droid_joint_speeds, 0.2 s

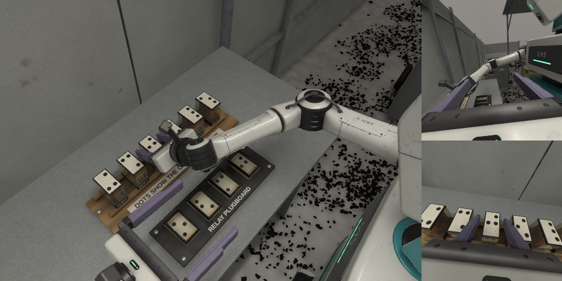R joints 77 10 -87 77 -153 74 79, 689 -21 101, 78 -5 -62, -6 -100 0, 68. L joints 30 39 -3 110 128 -82 137, 384 114 322, -9 -99 -7, -99 9 5, 128. Torso joints 372. Base. Camera 232 304 878, 35 -47 -81, -78 -62 2

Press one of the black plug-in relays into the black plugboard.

[0.04, -0.06, -0.29, -0.23, 0.06, -0.28, 0.17, 0.47, 0.01, 0.00, 0.00, 0.00, 0.00, 0.00, 0.01, 0.00, -0.005, 0.000, 0.000, 0.00]
